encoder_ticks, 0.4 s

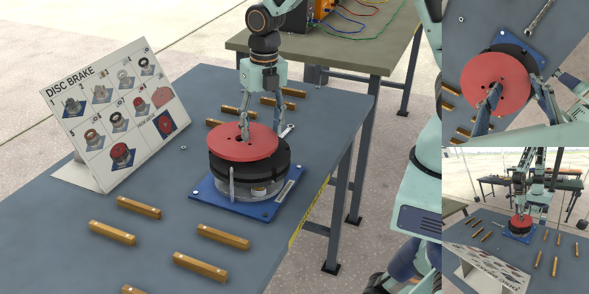R joints -9 21 -15 118 9 41 30, 449 -24 157, 1 1 -100, -66 -75 -1, 72. Torso joints 395. Base. Camera 39 918 758, 41 -74 -53, -88 -47 -3
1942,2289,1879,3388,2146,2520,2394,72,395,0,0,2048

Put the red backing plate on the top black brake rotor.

1965,2286,1874,3403,2147,2514,2364,63,395,0,0,2048
